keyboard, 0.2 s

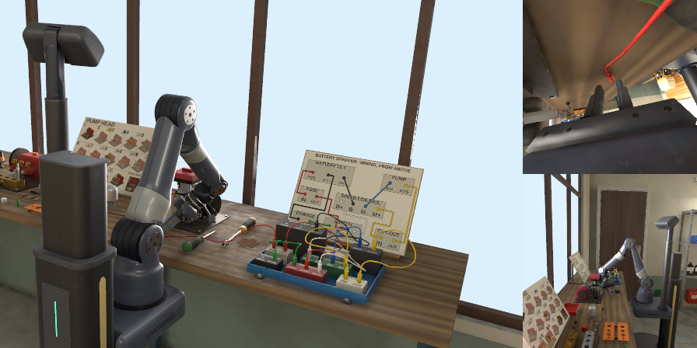R -277 640 1594, -70 71 -11, 16 0 -99, 25. Base. Camera 674, 2 26 96, 100 -7 0

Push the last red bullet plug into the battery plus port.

> f7 s3
